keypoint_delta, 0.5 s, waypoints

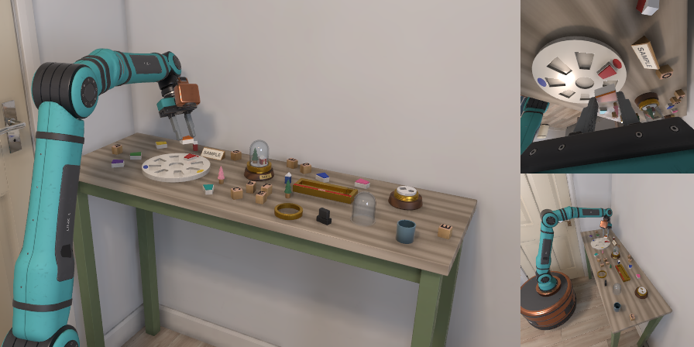R -225 568 1685, 31 85 -43, 82 -1 57, 35. Camera 662, 0 38 92, 100 -1 0

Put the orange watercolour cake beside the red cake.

R561542471450498498456499456
